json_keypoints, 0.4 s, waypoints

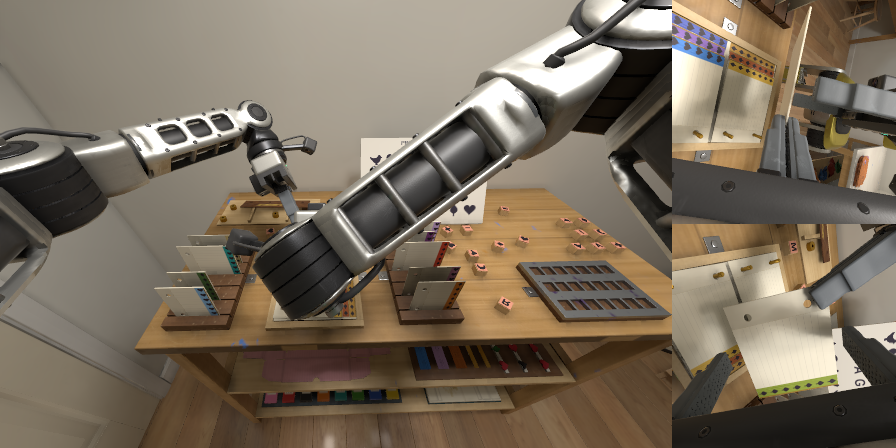R 391 16 146, 73 -1 -68, 68 -1 73, 110. L 445 56 162, -63 -40 -67, -73 1 68, 1. Base. Head -2 40. Camera 125 -3 431, 76 -3 -65, -3 -100 0
{"right": {"points": [303.4, 17.4, 228.0, 346.7, 16.5, 98.6, 435.5, 15.2, 193.5]}, "left": {"points": [520.5, 104.4, 241.6, 437.3, 56.2, 169.0, 452.9, 56.1, 154.4]}, "base": [0.0, 0.0, 0.000], "head": [-0.034, 0.706]}

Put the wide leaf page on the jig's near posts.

{"right": {"points": [319.2, 17.7, 213.6, 362.2, 16.7, 84.1, 451.2, 15.2, 178.9]}, "left": {"points": [520.4, 104.5, 241.8, 437.7, 56.3, 168.8, 452.5, 56.1, 154.9]}}
